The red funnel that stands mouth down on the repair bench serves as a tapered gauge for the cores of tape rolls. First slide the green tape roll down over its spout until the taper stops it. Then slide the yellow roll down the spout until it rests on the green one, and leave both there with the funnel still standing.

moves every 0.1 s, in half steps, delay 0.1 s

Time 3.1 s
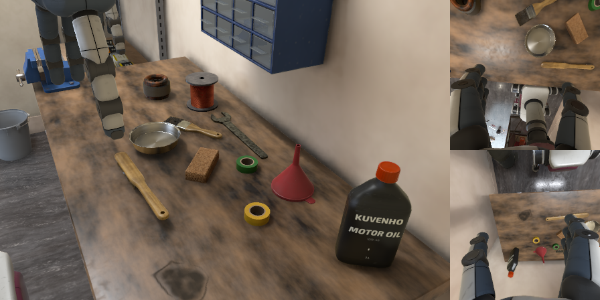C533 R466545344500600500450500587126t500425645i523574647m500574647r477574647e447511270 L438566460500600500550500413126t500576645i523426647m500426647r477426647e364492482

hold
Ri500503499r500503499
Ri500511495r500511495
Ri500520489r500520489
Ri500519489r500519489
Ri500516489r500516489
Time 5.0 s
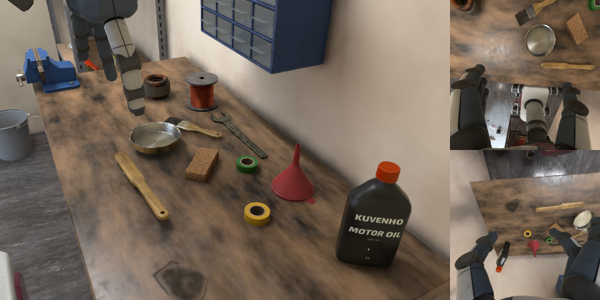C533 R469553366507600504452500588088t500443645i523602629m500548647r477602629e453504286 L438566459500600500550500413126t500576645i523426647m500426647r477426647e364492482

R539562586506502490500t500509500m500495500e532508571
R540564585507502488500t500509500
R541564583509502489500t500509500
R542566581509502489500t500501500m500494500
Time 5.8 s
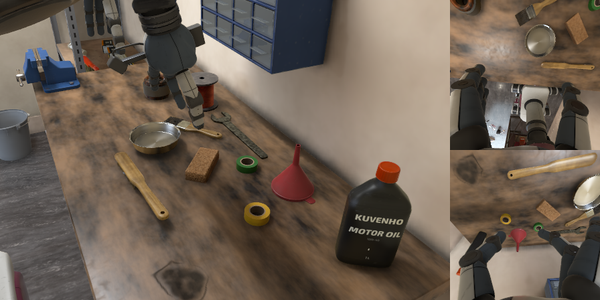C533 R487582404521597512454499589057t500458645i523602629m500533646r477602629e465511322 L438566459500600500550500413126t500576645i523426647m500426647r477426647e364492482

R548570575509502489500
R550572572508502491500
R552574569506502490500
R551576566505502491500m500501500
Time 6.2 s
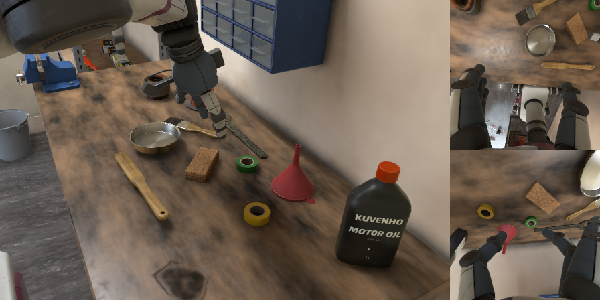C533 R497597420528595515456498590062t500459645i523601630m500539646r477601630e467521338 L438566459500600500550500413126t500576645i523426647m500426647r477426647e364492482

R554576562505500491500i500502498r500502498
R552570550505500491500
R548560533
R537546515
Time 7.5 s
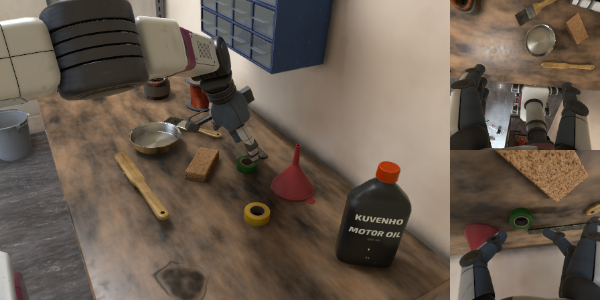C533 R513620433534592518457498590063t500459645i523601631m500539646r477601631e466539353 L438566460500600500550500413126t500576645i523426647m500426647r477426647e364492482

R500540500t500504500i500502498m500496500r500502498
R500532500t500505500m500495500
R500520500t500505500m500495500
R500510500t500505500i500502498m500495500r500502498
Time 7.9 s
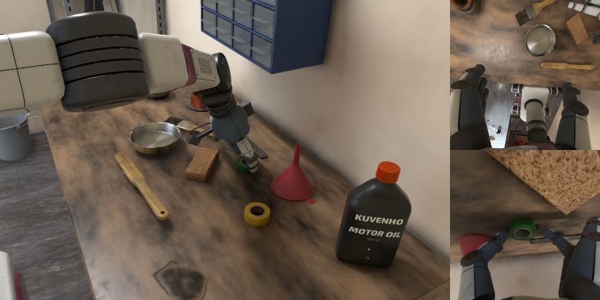C533 R513627433534592518457498590056t500462645i523601631m500536646r477601631e465543354 L438566460500600500550500413126t500576645i523426647m500426647r477426647e364492482

Rt500505500m500495500
Rt500505500m500495500
Rt500505500m500495500
Rt500505500m500495500
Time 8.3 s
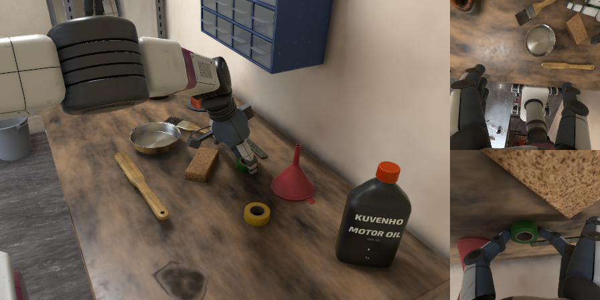C533 R513628433534592519456498590046t500467645i523600632m500530647r477600632e465543354 L438566460500600500550500413126t500576645i523426647m500426647r477426647e364492482

Rt500504499m500495499
Rt500510498i500499500m500485496r500499500
Rt500516496i500497503m500475492r500497503
Rt500517495i500494504m500474491r500494504
Rt500519495i500495504m500473491r500495504
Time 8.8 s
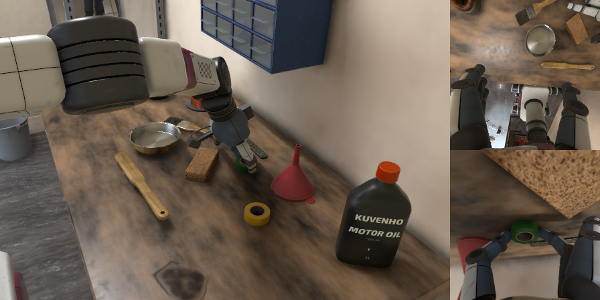C533 R513628433534592519456498590042t500469645i523596635m500528646r477596635e465543354 L438566460500600500550500413126t500576645i523426647m500426647r477426647e364492482

R500498500i500494504r500494504
R500488500t500518495i500493504r500493504
R501476498i500495503r500495503
R501454494i500494503r500494503
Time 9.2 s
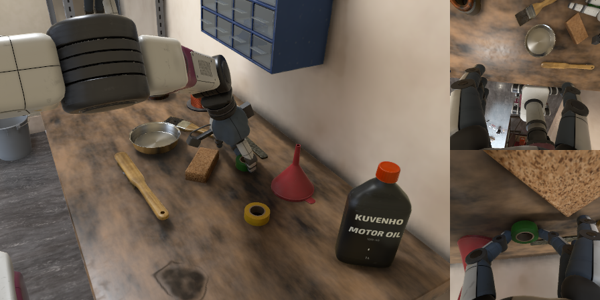C533 R513625432534592519456498590042t500469645i523588640m500528646r477588640e465542354 L438566460500600500550500413126t500576645i523426647m500426647r477426647e364492482

R504434486i500493504r500493504
R509420470500498500500
R513412454499496502500i500495502r500495502
R520414440499494502500
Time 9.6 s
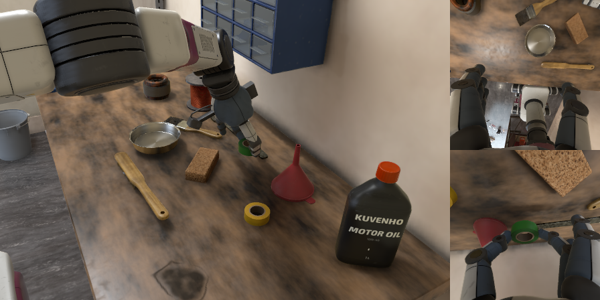C533 R515609426534592519455498589042t500469645i523581644m500528646r477581644e467531345 L438566460500600500550500413126t500576645i523426647m500426647r477426647e364492482

R527422432i500497501r500497501
R538436429500496500500
R547448433500496500500
R555470451499496502500
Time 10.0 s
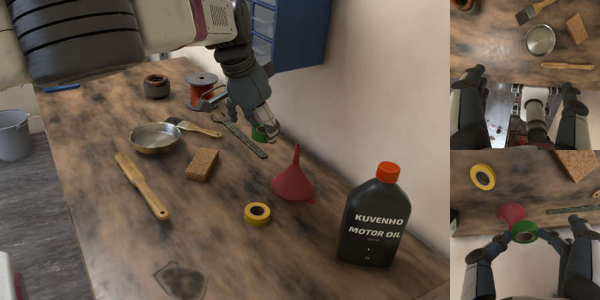C533 R523595412533592521452498588042t500469645i523578645m500528646r477578645e469524331 L438566460500600500550500413126t500576645i523426647m500426647r477426647e364492482

R558488477499496502500
R555510505500496500500
R549520523
R534518525500498500500
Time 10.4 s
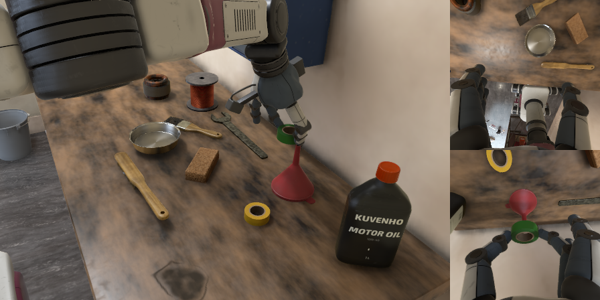C533 R534596411531593521450497586042t500469645i523578645m500528646r477578645e469529335 L438566459500600500550500413126t500576645i523426647m500426647r477426647e364492482

R519512519
R507506511
hold
R500500500499500497500
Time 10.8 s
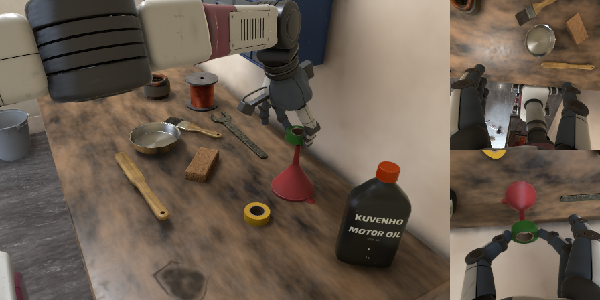C533 R537597414531593521449497586042t500469645i523578645m500528646r477578645e469532340 L438566460500600500550500413126t500576645i523426647m500426647r477426647e364492482

R500500500
hold
hold
R502510497
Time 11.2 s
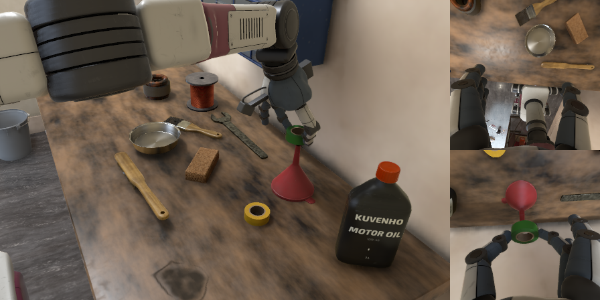C533 R537597414532592521449498586042t500469645i523578645m500528646r477578645e469532340 L438566460500600500550500413126t500576645i523426647m500426647r477426647e364492482

R504522493
R504536493
R502546497
R500550500
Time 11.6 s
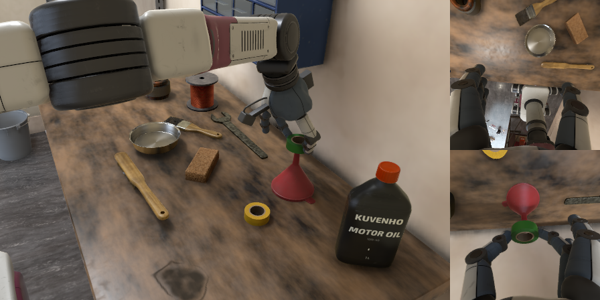C533 R537604413532592521449498586042t500469645i523578645m500528646r477578645e469536340 L438566460500600500550500413126t500576645i523426647m500426647r477426647e364492482

R500550500
R500542500
R500532500
R500520500
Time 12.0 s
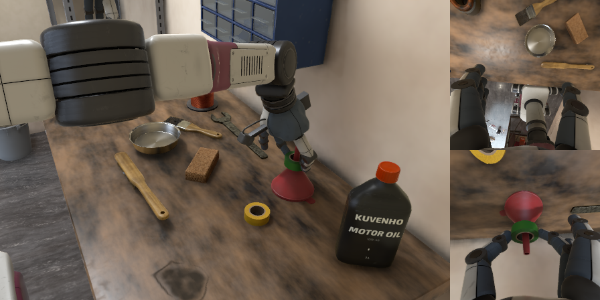C533 R537613413532592521449498586042t500469645i523578645m500528646r477578645e469540341 L438566460500600500550500413126t500576645i523426647m500426647r477426647e364492482

R498514499
R500508500
hold
hold
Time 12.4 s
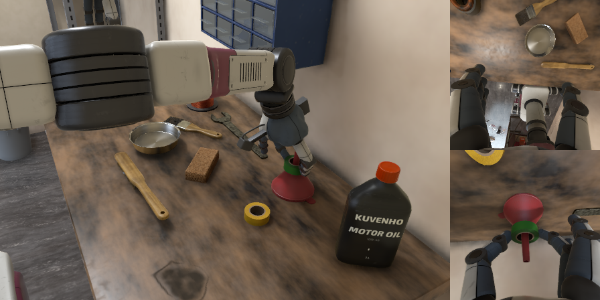C533 R537615413532592521449498586041t500469645i523578645m500528646r477578645e469541341 L438566459500600500550500413126t500576645i523426647m500426647r477426647e364492482

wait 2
R500504500t500514496m500480494
R500502500t500505499m500493499
Rt500499500m500501500
Rt500498500m500502500
Rt500497500m500503500
Rt500496500m500503500
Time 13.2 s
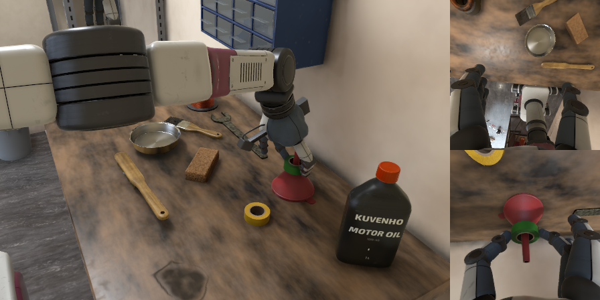C533 R537615413532592521449498586046t500467645i523578645m500531646r477578645e469541341 L438566460500600500550500413126t500576645i523426647m500426647r477426647e364492482

Rt500491500i500512494m500508500r500512494
Ri500517491r500517491
Rt500495500i500518488r500518488
hold
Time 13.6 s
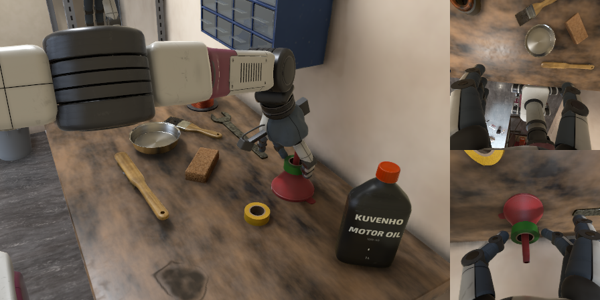C533 R537615413532592521449498586060t500460645i523592638m500538646r477592638e469541341 L438566459500600500550500413126t500576645i523426647m500426647r477426647e364492482

R500492500
R500478500i500505496r500505496
R498458499
R498442499499498502500
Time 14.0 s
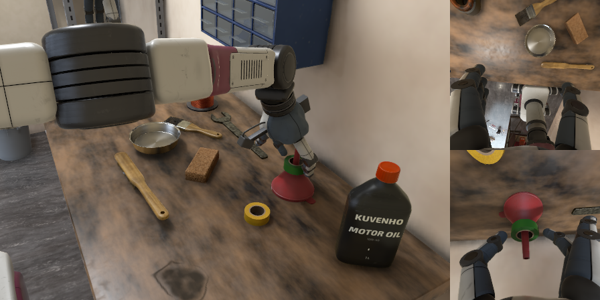C533 R537612413532592521449498586062t500459645i523596635m500539646r477596635e469539341 L438566460500600500550500413126t500576645i523426647m500426647r477426647e364492482

R492440490499496502500i500504496r500504496
R478458475499496502500i500503497r500503497
R461482453499494502500i500503497r500503497
R446508438498494503500i500503498r500503498
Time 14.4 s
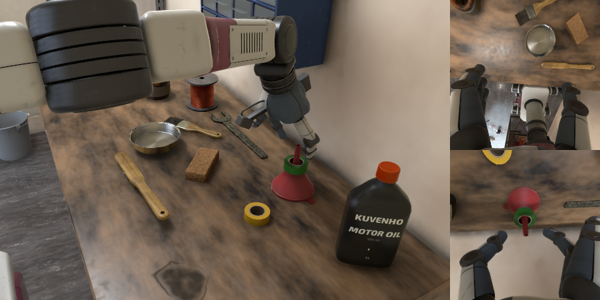C533 R534601409531593521447498585062t500459645i523599633m500539646r477599633e470531331 L438566460500600500550500413126t500576645i523426647m500426647r477426647e364492482

R436532431498494503500
R438550432500494504500i500503497r500503497
R446560442500496504500
R462560458498496503500
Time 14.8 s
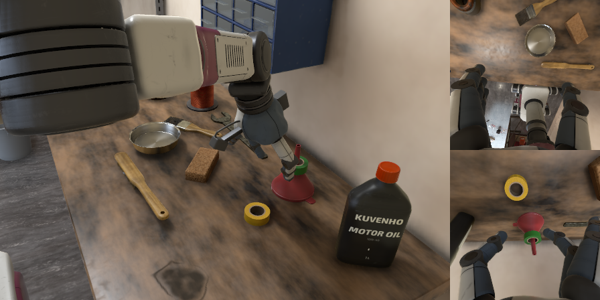C533 R521608395528593522443497582062t500459645i523601630m500539646r477601630e470530314 L438566460500600500550500413126t500576645i523426647m500426647r477426647e364492482

R478552475
R490538489499498502500
R496522495
hold
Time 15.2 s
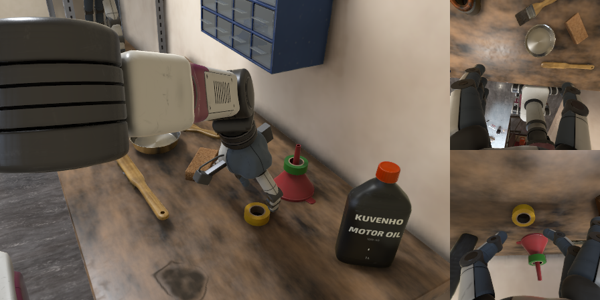C533 R517618390527594522442498581062t500459645i523602629m500539646r477602629e470533311 L438566459500600500550500413126t500576645i523426647m500426647r477426647e364492482

hold
hold
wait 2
R500512500
R500526500
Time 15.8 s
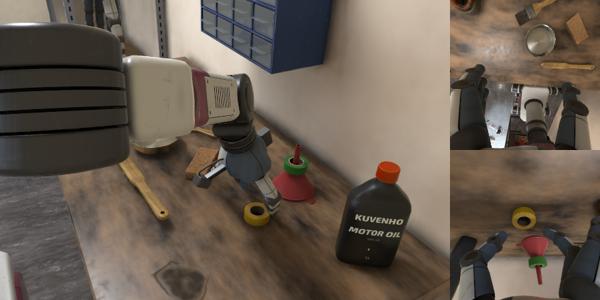C533 R517619390527594522442498581062t500459645i523602629m500539646r477602629e471533311 L438566460500600500550500413126t500576645i523426647m500426647r477426647e364492482

R498538499
R497542501t500504500m500496500
R499534502t500505500m500495500
R498524499t500505500m500495500
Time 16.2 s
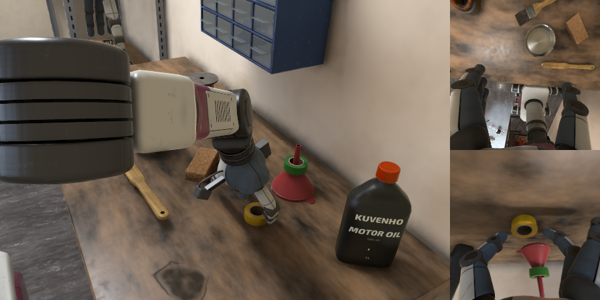C533 R517626390527594522442498581059t500461645i523602629m500538646r477602629e471537313 L438566460500600500550500413126t500576645i523426647m500426647r477426647e364492482

Rt500505500m500495500
Rt500505500m500495500
Rt500505500m500495500
Rt500505500m500495500
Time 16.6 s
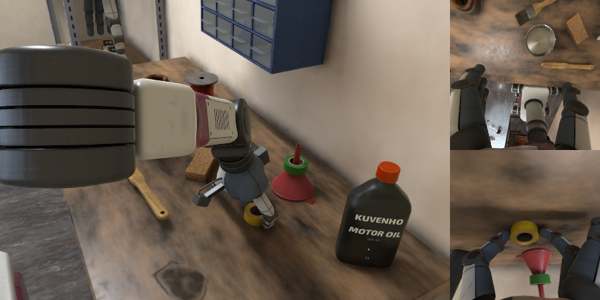C533 R516628390527594522442498581049t500465645i523602629m500532646r477602629e471537313 L438566459500600500550500413126t500576645i523426647m500426647r477426647e364492482

Rt500505500m500495500
Rt500502500m500500501
Rt500507499i500498502m500491498r500498502
Rt500513497i500494505m500481494r500494505
Rt500519495i500494505m500474491r500494505
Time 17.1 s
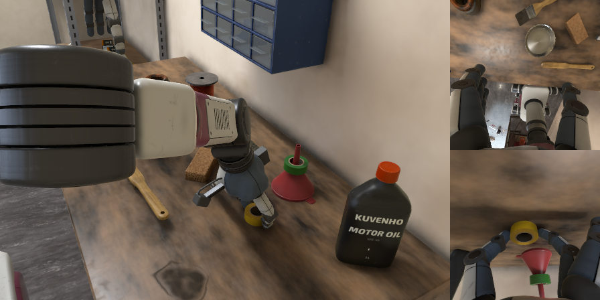C533 R517628390527594521442498581045t500466645i523602629m500529647r477602629e471537313 L438566459500600500550500413126t500576645i523426647m500426647r477426647e364492482

Ri500494505m500476492r500494505
Rt500519495i500494505m500475492r500494505
R501494503i500493505r500493505
R502482501i500493505r500493505
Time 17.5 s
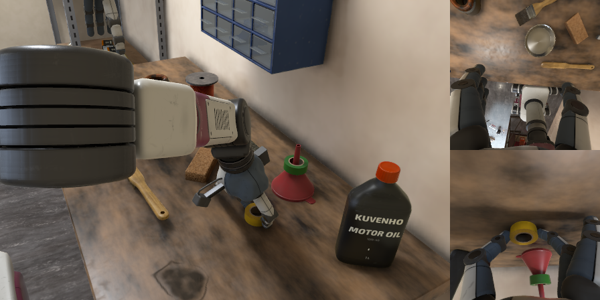C533 R516628390527594521442498581042t500467645i523594636m500527646r477594636e471537313 L438566459500600500550500413126t500576645i523426647m500426647r477426647e364492482

R510466495i500494504r500494504
R518454490i500494503r500494503
R530436492
R540422499i500496502r500496502
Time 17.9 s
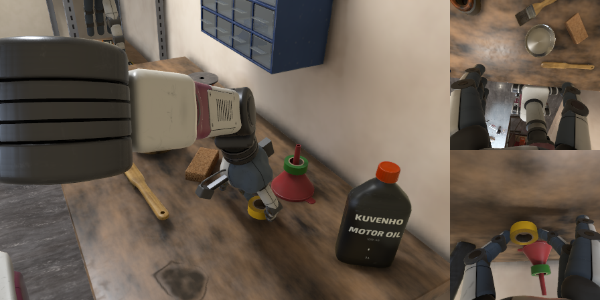C533 R519620389527594522442498581042t500468645i523586642m500527646r477586642e471533311 L438566459500600500550500413126t500576645i523426647m500426647r477426647e364492482

R549416511i500495503r500495503
R556416524
R559424542
R558434556
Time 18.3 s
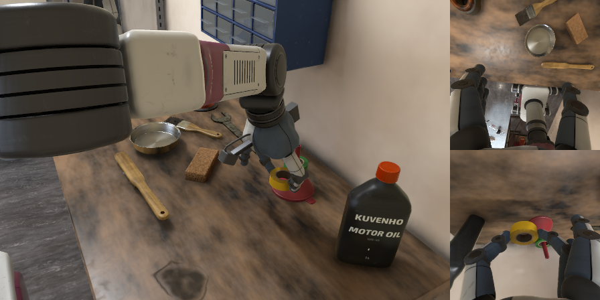C533 R530603392526594522442497581042t500468645i523581644m500527646r477581644e470529318 L438566459500600500550500413126t500576645i523426647m500426647r477426647e364492482

R549452567
R536472573500500500500
R517496569
R499516556
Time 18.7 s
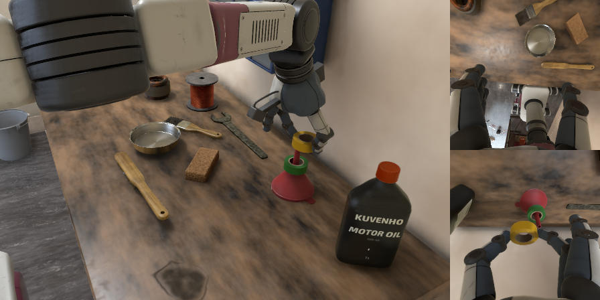C533 R539594407525594522442497581042t500468645i523580645m500527646r477580645e469532339 L438566459500600500550500413126t500576645i523426647m500426647r477426647e364492482

R493520535
R491516518
hold
hold
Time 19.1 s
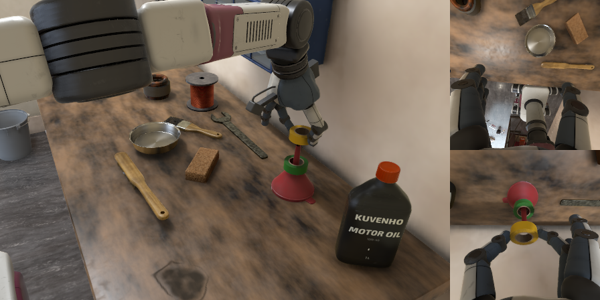C533 R538597413526594522442497581042t500468645i523580645m500527646r477580645e468534343 L438566460500600500550500413126t500576645i523426647m500426647r477426647e364492482

R500500500
hold
hold
R498512499
R497526498
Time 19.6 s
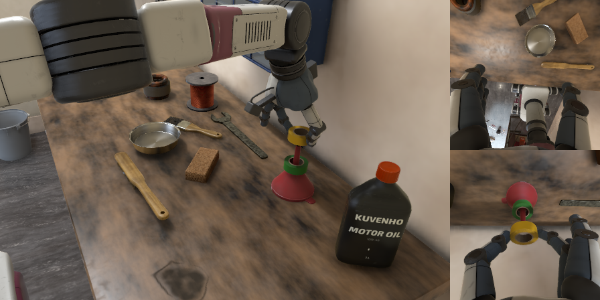C533 R538598413526594522442497581042t500468645i523580645m500527646r477580645e468534343 L438566460500600500550500413126t500576645i523426647m500426647r477426647e364492482

R498542496
R498548496
R498544499
R500536500
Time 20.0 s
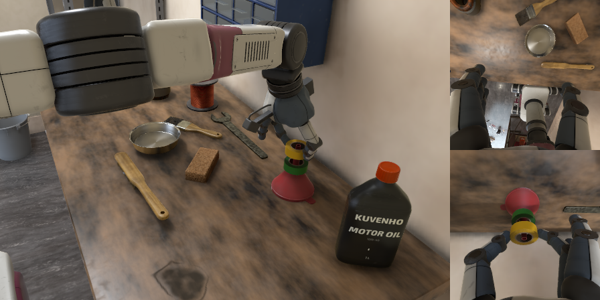C533 R537606413526594522442497581042t500468645i523580645m500527646r477580645e469537342 L438566460500600500550500413126t500576645i523426647m500426647r477426647e364492482

R500526500
R500516500
hold
hold
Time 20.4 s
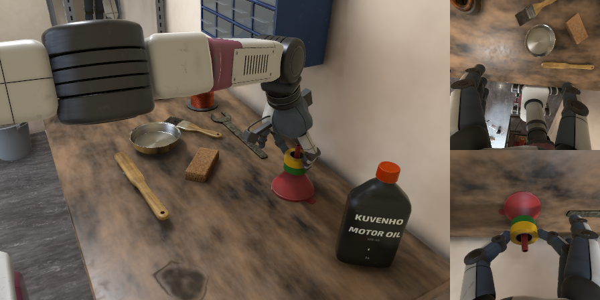C533 R537611413527594522442497581042t500468645i523580645m500527646r477580645e469540343 L438566459500600500550500413126t500576645i523426647m500426647r477426647e364492482

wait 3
Rt500509498m500487496
R500502500t500500499m500499500
Rt500498500m500501500
Rt500497500m500502500
Rt500497500m500503500
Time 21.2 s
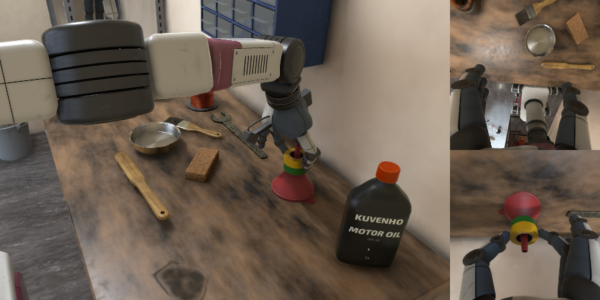C533 R537611413526594522442497581046t500466644i523580645m500529646r477580645e469540343 L438566460500600500550500413126t500576645i523426647m500426647r477426647e364492482

R500496500t500492500i500506496m500509500r500506496
R500486500t500485500i500512493m500517500r500512493
R500472500t500482500i500517489m500520500r500517489
R500452500t500487500i500513491r500513491
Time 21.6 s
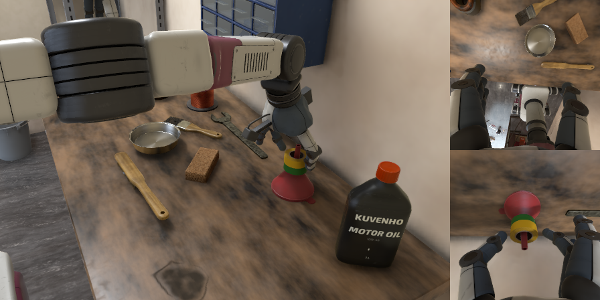C533 R537608413526594522442497581074t500453645i523591638m500545647r477591638e469539343 L438566460500600500550500413126t500576645i523426647m500426647r477426647e364492482

R498434499i500510492r500510492
R491418495i500507494r500507494
R483410490
R472420481
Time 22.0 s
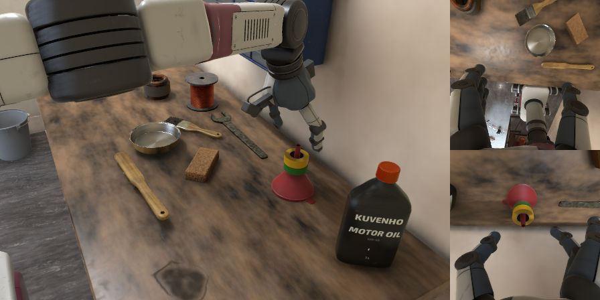C533 R535592412527594522442497581088t500447645i523601630m500552646r477601630e469529339 L438566460500600500550500413126t500576645i523426647m500426647r477426647e364492482

R465438477
R469460481
R478476487
R488490493
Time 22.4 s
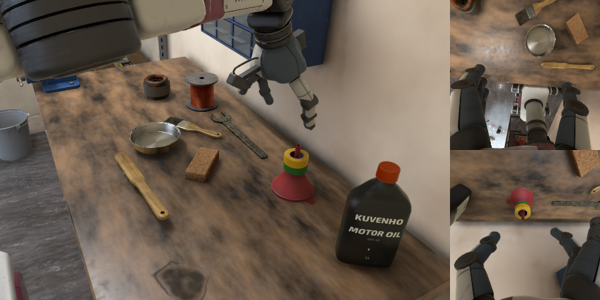C533 R529582408527594522442497581088t500446645i523602630m500552646r477602630e468521330 L438566460500600500550500413126t500576645i523426647m500426647r477426647e364492482

hold
R500500500
hold
hold
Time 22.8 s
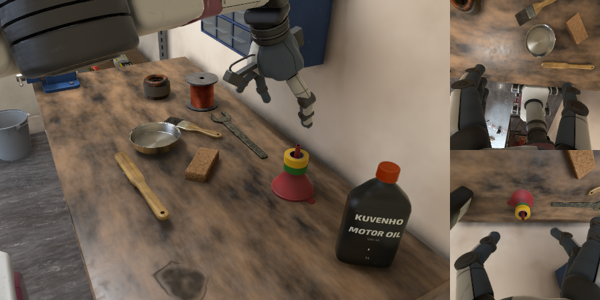C533 R529581408526594522442497581088t500446645i523602630m500552646r477602630e468521330 L438566459500600500550500413126t500576645i523426647m500426647r477426647e364492482

hold
hold
hold
hold
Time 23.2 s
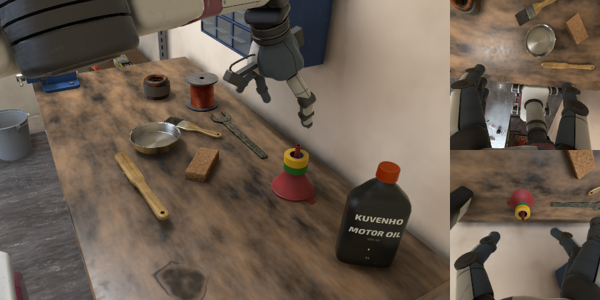C533 R529581408526594522442497581088t500446645i523602630m500552646r477602630e468521330 L438566459500600500550500413126t500576645i523426647m500426647r477426647e364492482

hold
hold
hold
hold
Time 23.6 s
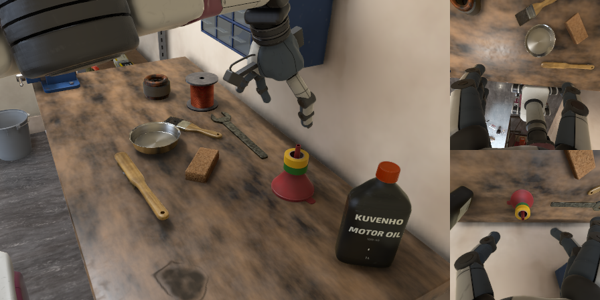C533 R529581408526594522442497581088t500446645i523602630m500552646r477602630e468521330 L438566459500600500550500413126t500576645i523426647m500426647r477426647e364492482

hold
hold
hold
hold
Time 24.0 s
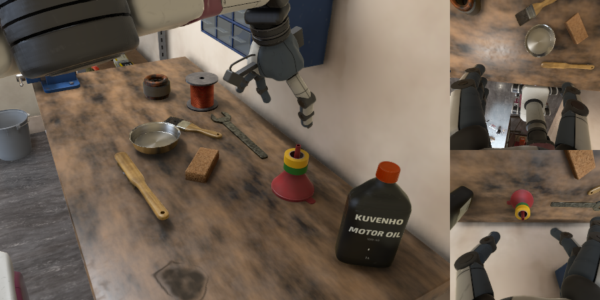C533 R529581408526594522442497581088t500446645i523602630m500552646r477602630e468521330 L438566460500600500550500413126t500576645i523426647m500426647r477426647e364492482

done
